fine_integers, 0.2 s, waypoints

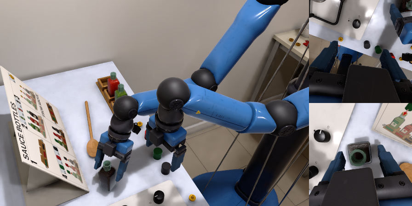R 698 -232 75, 40 15 -91, 36 -93 0, 72. L 600 -105 224, 0 0 -100, 0 -100 0, 94. Base. Camera 971 212 876, -51 -51 -69, -76 64 8
69848,-23246,7548,-29438,-5409,-6556,7227,59969,-10538,22436,31415,1,17,9400,0,0,0

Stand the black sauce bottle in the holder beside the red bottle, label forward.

70954,-22789,5856,-29493,-5222,-6570,6038,60003,-10525,22413,31412,1,10,9400,8,1,0
